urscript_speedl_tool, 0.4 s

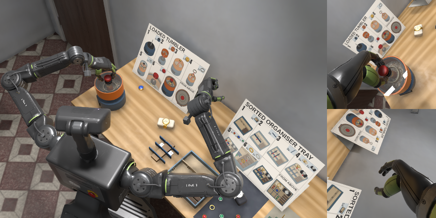R 217 1164 905, 77 54 34, -40 0 92, 46, tips 15 16 124, 24 77 125, 6 77 126, -10 40 66, -21 39 60. L -291 1331 1131, 3 100 3, -92 4 -39, 37, tips 15 -21 124, 24 -73 125, 6 -73 125, -10 -42 60, -22 -41 54. Base. Camera 1522, -1 82 58, 100 1 0

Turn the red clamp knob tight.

speedl(in_tool([0.000, 0.000, 0.000, 0.00, 0.00, 0.00]), a=5) # right
rq_move(134) # right
set_thumb([0.000, 0.000, 0.000]) # right
set_index([0.000, 0.000, 0.000]) # right
set_middle([0.000, 0.000, 0.000]) # right
set_ring([0.000, 0.000, 0.000]) # right
set_little([0.000, 0.000, 0.000]) # right
speedl(in_tool([0.003, -0.005, 0.002, -0.01, -0.04, -1.73]), a=5) # left
rq_move(158) # left
set_thumb([0.000, 0.000, 0.000]) # left
set_index([0.000, 0.000, 0.000]) # left
set_middle([0.000, 0.000, 0.000]) # left
set_ring([0.000, 0.003, 0.002]) # left
set_little([0.000, 0.001, 0.005]) # left
set_base([0.000, 0.000, 0.000])
